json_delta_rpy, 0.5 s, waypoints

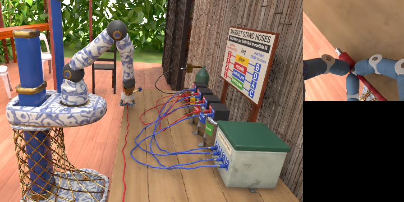R 344 214 26, -4 62 -78, 6 -78 -62, 10, tips 0 -15 131, 11 5 132, -10 5 133. Base. Camera 395 -1223 606, 7 93 -36, 100 -5 7

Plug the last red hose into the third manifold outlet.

{"arm": {"position": {"x": 54.3, "y": 7.6, "z": 57.3}, "rotation": {"roll": 0.3, "pitch": -0.1, "yaw": -18.9}, "grip": 0.00, "thumb": {"thumb_x": 0.0, "thumb_y": 4.1, "thumb_z": -2.0}, "index": {"index_x": -10.0, "index_y": -4.0, "index_z": -5.7}, "middle": {"middle_x": 10.4, "middle_y": -4.4, "middle_z": -6.0}}, "base": {"forward": 0.0, "left": -0.1, "turn_left": 0.0}}
